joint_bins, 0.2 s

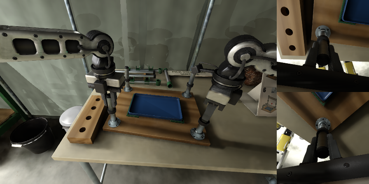R joints 103 79 -93 128 -82 96 13, 328 -306 136, 0 1 -100, 59 -80 0, 21. L joints 109 12 -106 83 -70 81 40, 459 7 137, 0 0 -100, -46 -89 0, 21. Torso joints 279. Base. Camera 124 -20 426, 78 -18 -60, -23 -97 0

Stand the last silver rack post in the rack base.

127 128 129 128 128 129 190 1 124 129 133 128 124 132 45 1 127 128 128 128
